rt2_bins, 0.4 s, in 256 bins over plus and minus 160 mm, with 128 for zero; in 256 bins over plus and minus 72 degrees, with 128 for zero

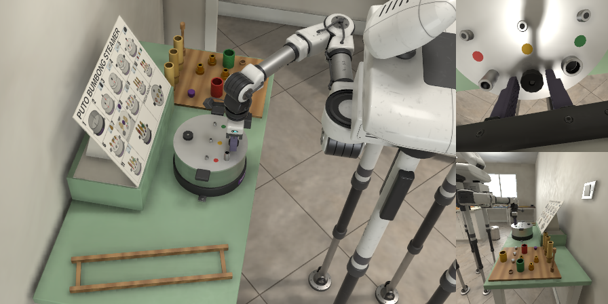R 534 -90 144, 0 1 -100, 9 -100 -1, 40. Base. Camera 422 1044 1481, 7 -63 -77, -98 -17 5

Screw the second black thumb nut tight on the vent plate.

0 128 128 128 127 128 210 163 128 128 128
